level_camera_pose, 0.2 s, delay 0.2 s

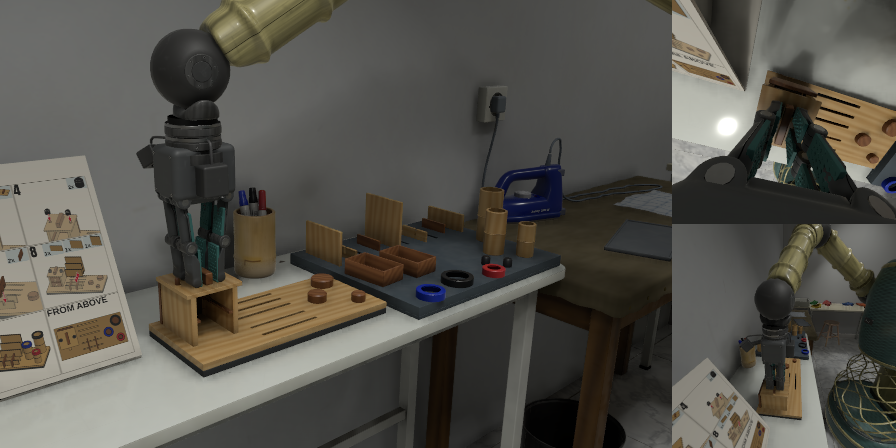R -160 276 758, 0 100 0, 75 0 66, 18. Camera 377, 1 28 96, 100 -2 0
R460569440500600500575500566018

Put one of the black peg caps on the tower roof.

R461561440500600500575500566021
